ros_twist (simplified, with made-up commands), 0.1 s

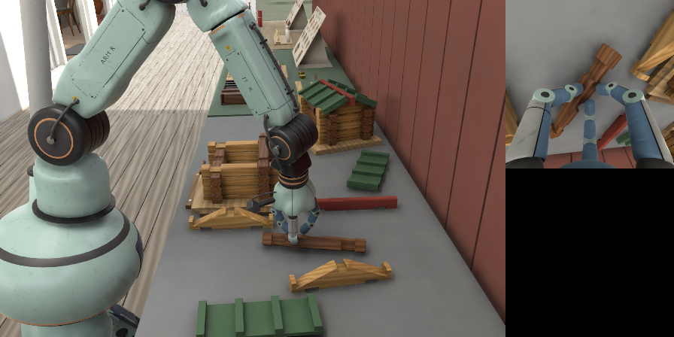R 372 -197 39, 13 20 -97, 52 82 24, 23, tips 0 -20 147, 16 10 146, -17 10 146. Base. Camera -27 -947 604, 34 83 -43, 92 -40 -5

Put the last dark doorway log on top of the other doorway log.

twist: {linear: {x: 0.024, y: 0.035, z: 0.027}, angular: {x: 0.00, y: 0.00, z: 0.00}}
gripper: {position: 0.028}
thumb: {thumb_x: 0.000, thumb_y: -0.029, thumb_z: 0.000}
index: {index_x: 0.032, index_y: 0.016, index_z: 0.001}
middle: {middle_x: -0.024, middle_y: 0.015, middle_z: -0.003}
cmd_vel: {linear: {x: 0.000, y: 0.000}, angular: {z: 0.00}}
